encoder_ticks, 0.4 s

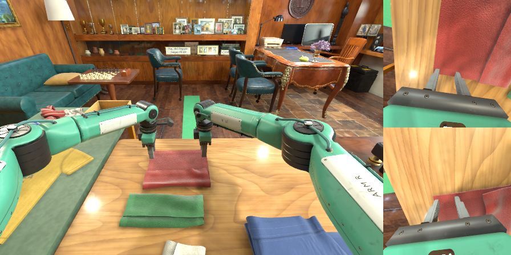R joints 91 6 -104 46 -80 81 126, 770 -54 807, -1 0 -100, -100 -5 1, 40. L joints 91 22 -101 61 96 -81 -49, 756 176 810, 1 0 -100, -100 -5 -1, 39. Torso joints 514. Base. Head 0 32. Camera 147 1 1326, 85 0 -53, 0 -100 0
3082,2112,866,2567,1141,2971,3484,40,3084,2301,897,2737,3136,1131,1490,39,514,0,0,2048,2047,2411

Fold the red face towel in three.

3078,2109,865,2564,1140,2968,3482,40,3083,2300,892,2735,3138,1137,1488,39,515,0,0,2048,2047,2411
